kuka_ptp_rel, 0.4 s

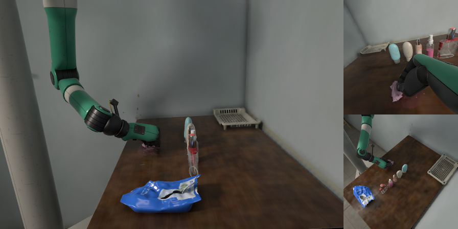R joints 98 -33 110 56 -78 -39, 273 -167 20, 57 37 -73, 55 -83 0, 0, tips 21 47 152, 25 66 154, 9 56 79. Camera -293 -857 385, 68 69 -27, 70 -71 -5

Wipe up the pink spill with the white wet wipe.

PTP_REL {A1 4.91, A2 0.79, A3 -0.35, A4 -0.59, A5 -4.20, A6 -2.41}
